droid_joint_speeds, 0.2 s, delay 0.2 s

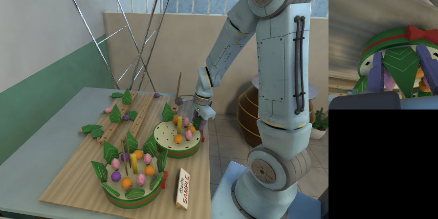R joints 25 14 -4 138 14 31 66, 362 -137 77, 11 10 -99, -84 55 -4, 43. Torso joints 440. Base. Camera 121 448 547, 47 -68 -56, -82 -57 1

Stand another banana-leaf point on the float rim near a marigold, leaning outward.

[0.00, 0.03, -0.01, -0.08, -0.03, 0.06, 0.00, 0.21, 0.001, 0.000, 0.000, 0.00]
